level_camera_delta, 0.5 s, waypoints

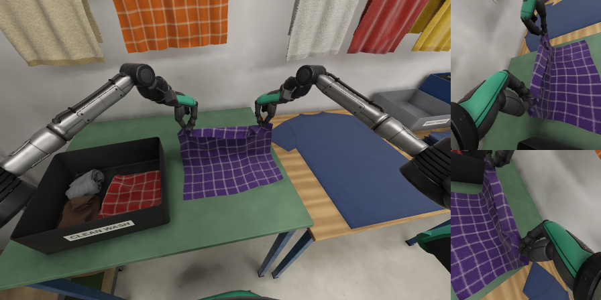R 138 386 532, 0 100 0, -77 0 63, 0, tips 17 40 125, 24 50 125, 7 49 126, -10 43 56, -22 42 51. L -119 365 482, 0 100 0, -71 0 -71, 0, tips 15 -35 124, 23 -48 124, 6 -47 125, -10 -43 56, -22 -42 51. Base. Head -12 43. Camera 1417, 0 70 71, 100 -1 0

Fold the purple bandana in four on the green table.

R508530473t498510496i498497499m499493497r500500500l501499500 L511533461500496500500t501494498i500502500m500504498r500500500l501501500 B500500500
